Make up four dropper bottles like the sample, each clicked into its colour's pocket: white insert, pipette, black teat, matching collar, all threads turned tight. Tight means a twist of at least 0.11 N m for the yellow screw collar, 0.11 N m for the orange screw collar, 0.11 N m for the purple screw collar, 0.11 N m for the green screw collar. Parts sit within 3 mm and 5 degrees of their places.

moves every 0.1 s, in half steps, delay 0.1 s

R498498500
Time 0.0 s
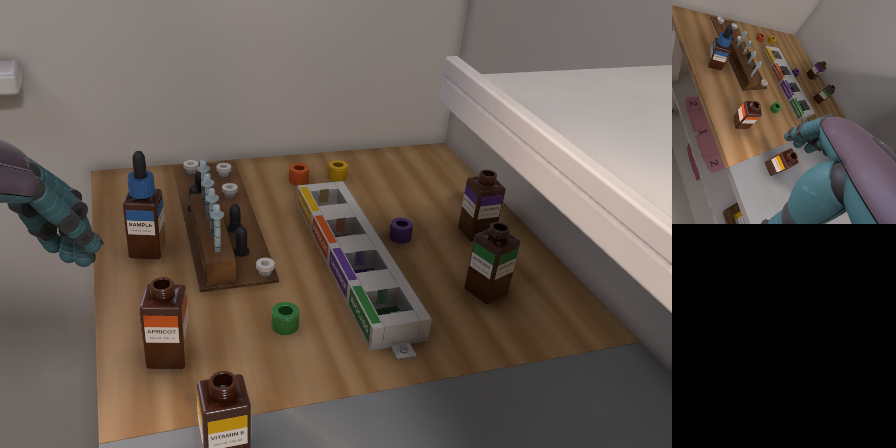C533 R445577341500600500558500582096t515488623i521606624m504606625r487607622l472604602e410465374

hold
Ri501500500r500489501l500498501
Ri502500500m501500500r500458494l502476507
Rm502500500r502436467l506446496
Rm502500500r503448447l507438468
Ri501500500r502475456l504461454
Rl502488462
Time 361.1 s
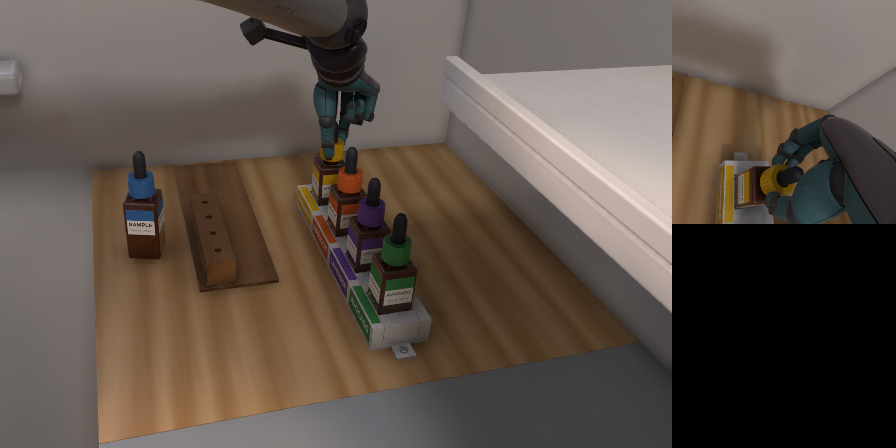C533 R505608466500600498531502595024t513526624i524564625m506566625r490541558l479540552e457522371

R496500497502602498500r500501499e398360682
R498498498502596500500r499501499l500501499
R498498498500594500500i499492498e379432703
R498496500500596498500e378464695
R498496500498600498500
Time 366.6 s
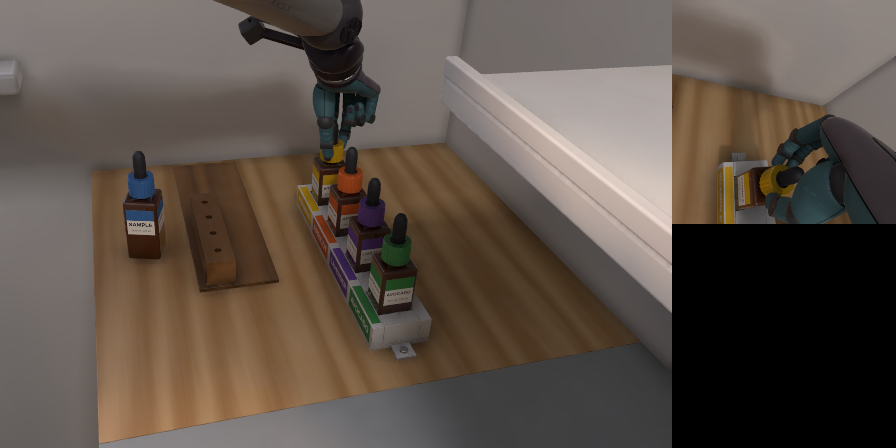C533 R505609466500600499536501593024t513525624i524564625m506564625r490540561l479540555e457520372

R494500497502600498500r500501497l500501498e393368692
R497498495502596498500l500501498
R496498497500596498500e375444703
R496496497500598498500r500501499l500501499
R496496499498606498500
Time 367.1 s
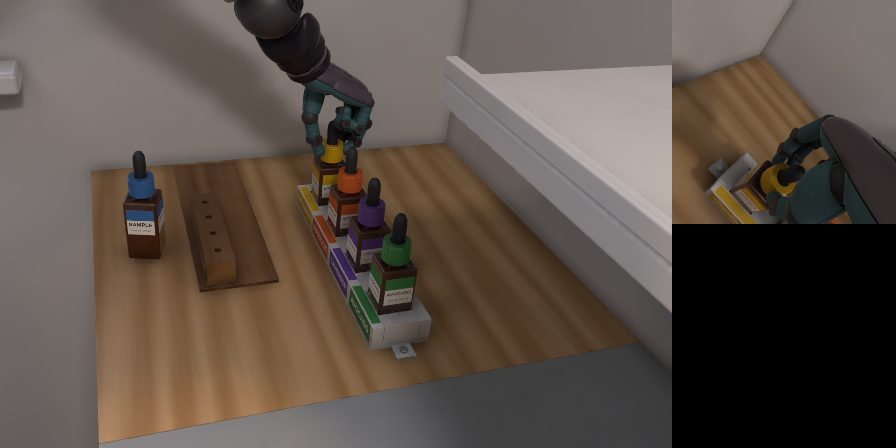C533 R505609466499600500587501549024t514526623i524565625m506565625r490541557l478541552e437494407

R498496500498620498500
R498496502498634498500t502510498r499501499l500501499
R498496502498644498500e452572608
R496498501498650498500
R496498501498650500500
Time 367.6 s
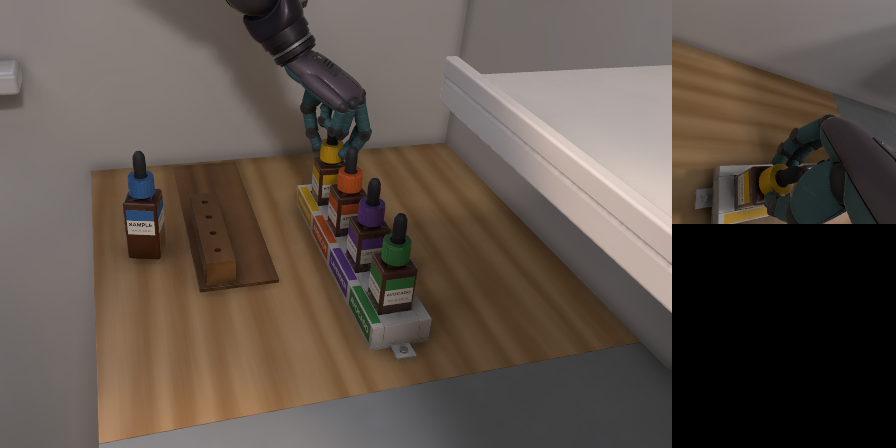C533 R505609465500600501594501465024t515525624i524565625m506564625r490542556l478542551e419499437

R493498503498648500500
R493498503498642502500
R493498503498630502500t502510498i499496499m500496499r500501500
R493498503500592502500t501503500i500499500m500498500
R493498503500548502500t501499500i500501500m500501500r500499500
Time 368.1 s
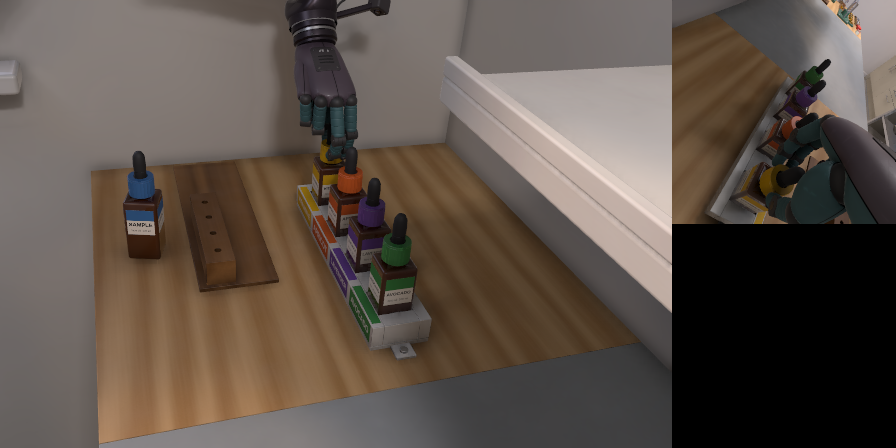C533 R505609465501600500523500403025t514525624i524565625m506565625r490543556l478542551e426522446

Rt501496500i500503500m500502499r500499500
R496498501500494502500t501494500i500504500m500504499
R496498501500458500500t500496500
R496498499500418500500t500499500i500502500m500502500e450412506
R496498499500386500500i500503500m500503500r500500501l500499501
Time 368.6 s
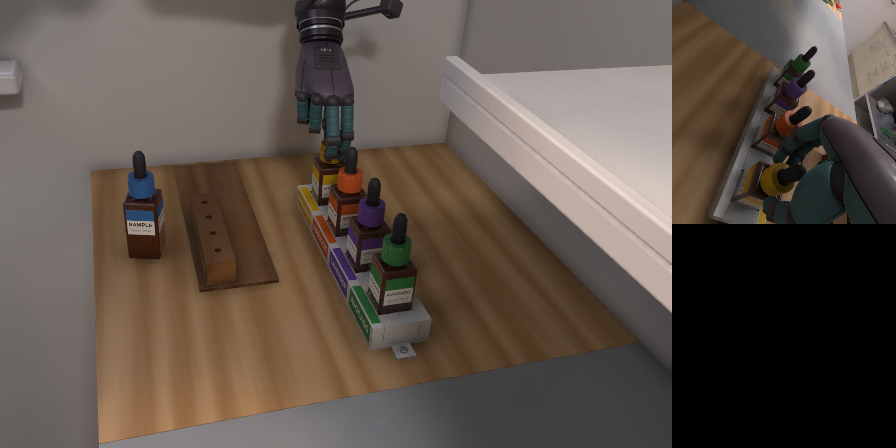C533 R505609466500600500521500402035t514520624i524569625m506570625r490542556l478542551e429527445

R496498497500368500500i500502500m500503500
R496498497500360500500i500502500r500498503
R496498497500356500500r500499506l501498505
R494498499500356500500i500501500l501499504
R494500499500356500500i500501500r500500503
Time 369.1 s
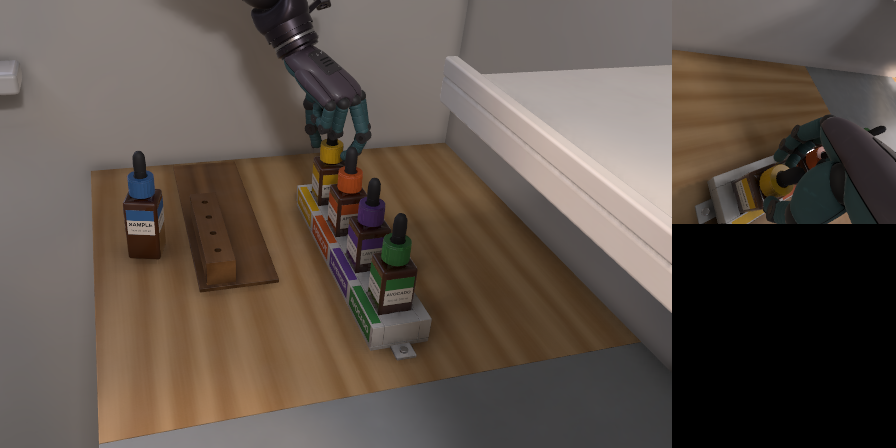C533 R505609466500600500590500456037t514520624i524572625m506573625r490540561l478540554e418505442

R496500499500364500500r500500502l501499503
R496500499502376498500r500500502
R498498500502386498500r500500502l501499503
R498496498502396498500r500500502l500500502e623506309
R502494498502400498500r500500502e628538292
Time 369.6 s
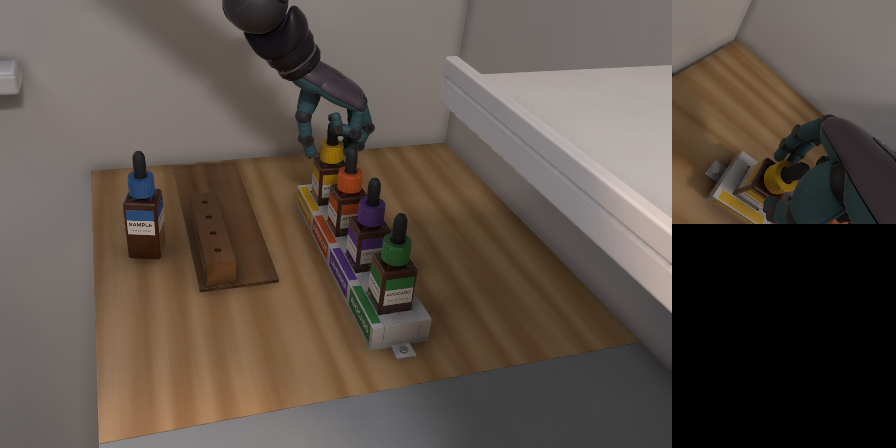C533 R504610466499600499591502542037t514520624i524573625m506573625r490540565l479539558e429494421

R504490499504404499500e623574287
R504490501504404501500t501500500
R506488499504402501500
R509486495506410501500t500504500i500495500m500496500
R509488493506438499500
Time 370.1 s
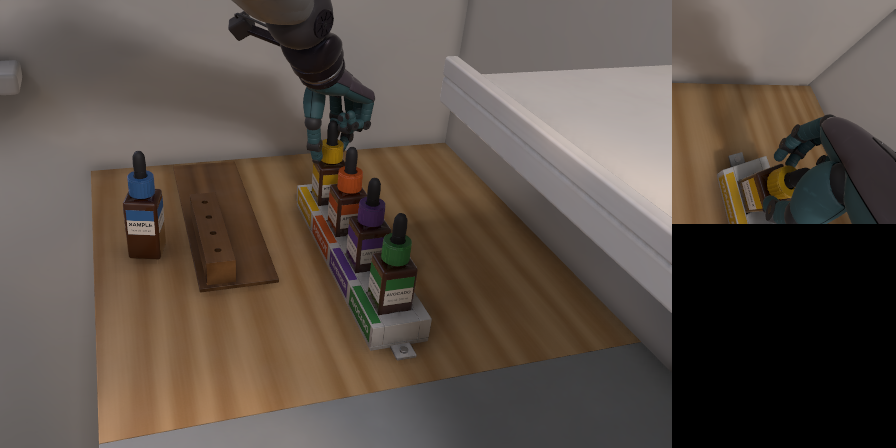C533 R504610467500600498545502589037t515520624i524573625m506573625r490540566l479539559e452508382

Ri500495500m500496500
Rt500503500i500495500m500496500
Rt500498500i500495500m500496500
R498498498i500495500m500496500
Rt500500501i499500500m500501500
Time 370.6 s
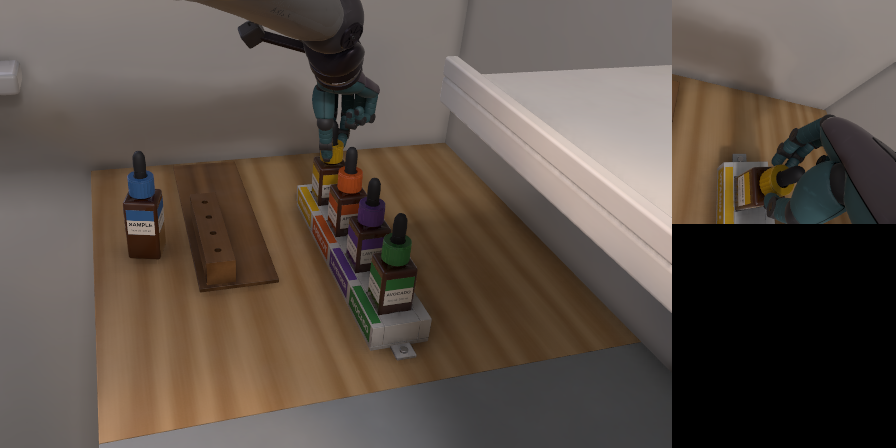C533 R505609466500600500526500597028t515523624i524565626m506567625r490540566l479539559e457521370

Rt500507499i499498499m500499499r500500499
Rt501513497i499495498m500496498r500500497l500500498
Rt501515496i499493498m500494498l501500497
R498498500500512500500t502517495i499490497m500491497r500500497
R496498501498542500500t502520495i498488497m500490497r500500497l501501497
R496500501498570500500t501515497i498491498m500493498
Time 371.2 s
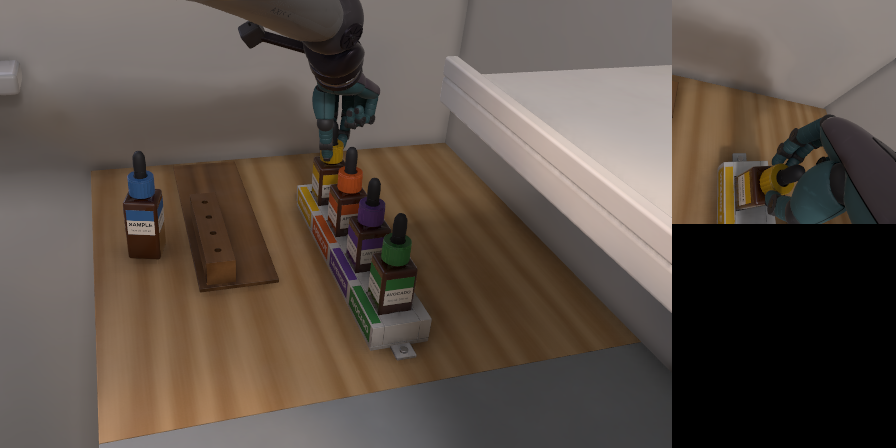C533 R505609466500600500529500596024t515526624i524565625m506566624r490540563l479539556e457521370

R496500499498590500500t501513497i498492498m500494498r500500497l500500498
R496500497500596500500t502515496r500500497l500500498e400370683
R497500495500596500500t504518495i499492497m500492497l500500498
R499500496500598498500t505521494i499490497m500490497r500501497l500501498e376434707
R499498496500602498500l500501498
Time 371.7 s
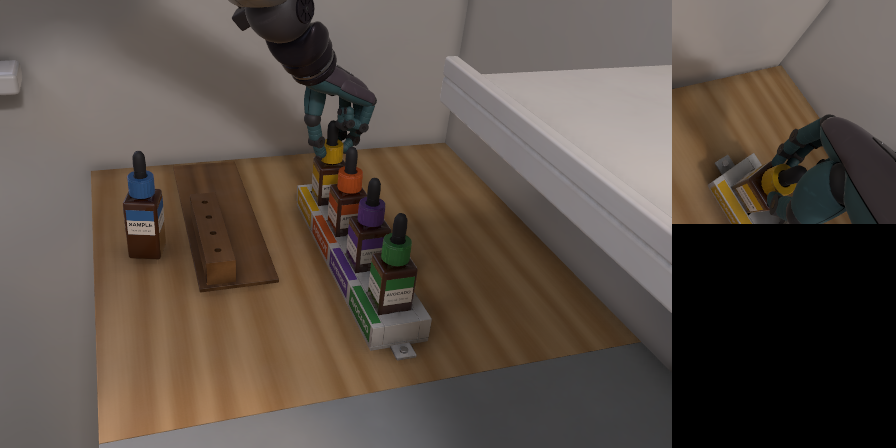C533 R505609466499600500578501563024t513527624i524564625m506566624r490540559l479540553e443498397

R498498498500608498500t505519494m499489496
R498496498498620498500i498488496r500501499l500501499
R498498500498632498500e414548636
R498498500498640498500
R496498499498644498500r499501499
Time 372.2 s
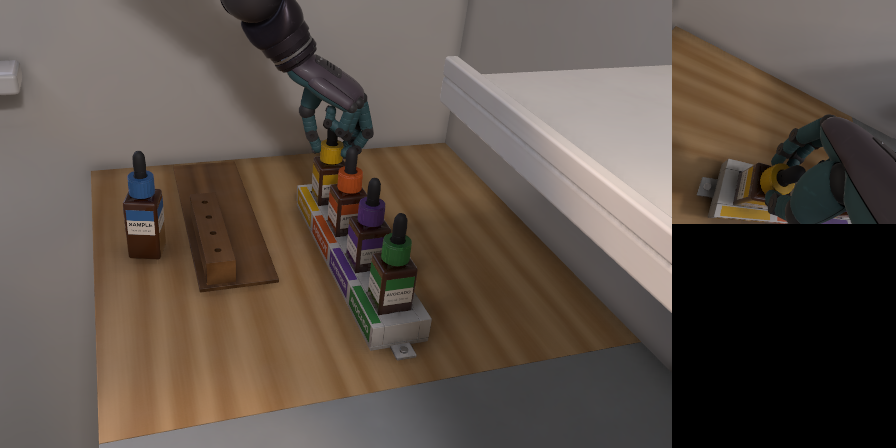C533 R505609466499600501599501489023t515526624i524564625m506565624r490542557l478541551e422496432

R496498499498644498500m500491497
R496498499498646500500
R494498499498642502500
R494498499498638502500t508520494i498490497r500501500
R492498499500610502500
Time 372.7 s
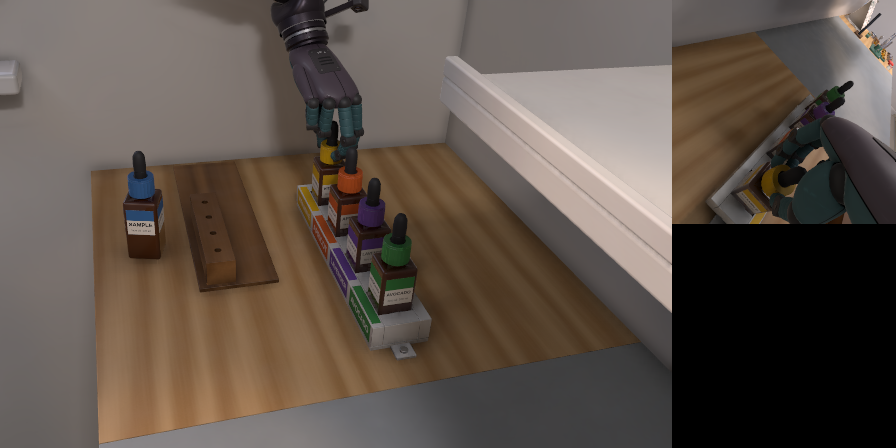C533 R506609466501600500546500411023t509527623i525562625m506566625r489542556l478541551e422515445

R490498498500568502500t514520494m500489495
hold
Rt516519495i497492497m499486495
Rt512521494i497490497m498484494
hold
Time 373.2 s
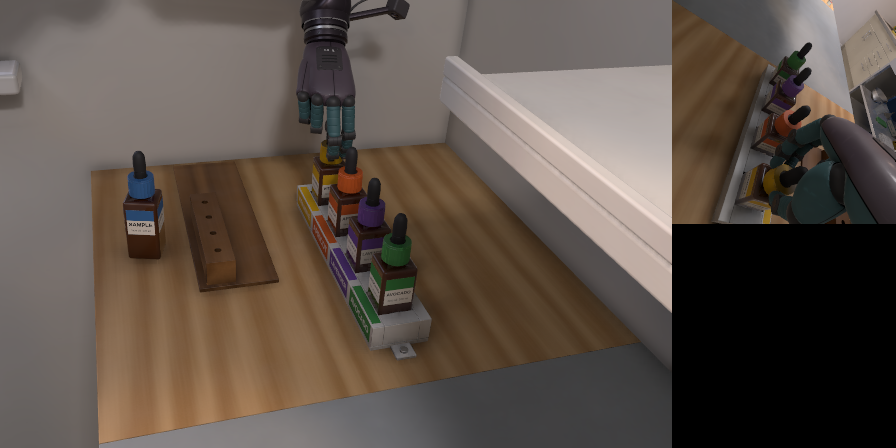C533 R506609466501600500509500400022t512528623i525561625m507568625r490543556l478541551e431530445

Rt508515497i497493498m499488497
R488498498t502504499i499498499m500497499
R488496498t500499500i500502500m501501500
Rt500497500i500504500m500504500
Rt500495500i500506500m500505500
Rt501490500i500512499m499509499r500500503l501498503
R498498500t502493500i499512499m499505499r500498506l501498506
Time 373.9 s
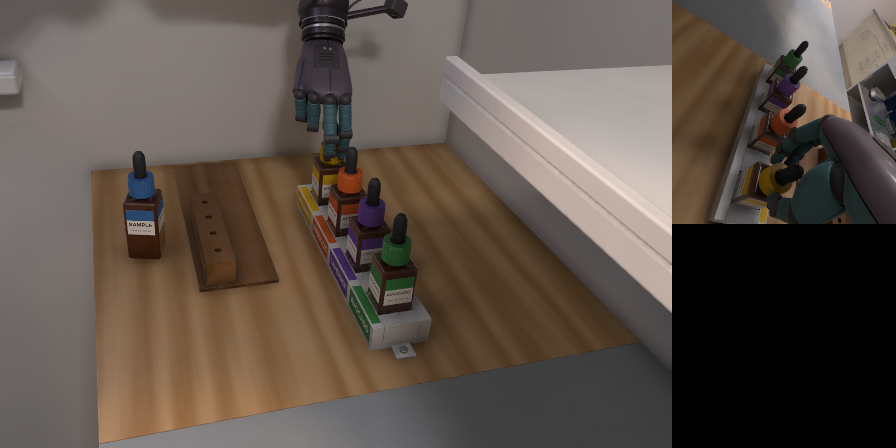C533 R505608466501600500508500400030t512524624i526567625m507572626r490543556l478541551e430530445

R498488498i498509500r500499504l500499504
R498472498i498502500r500498505l500500502
R498444498t501500501l500500502
R498422498t501492501i500506501m500507501r500498504
R498410498r500500502
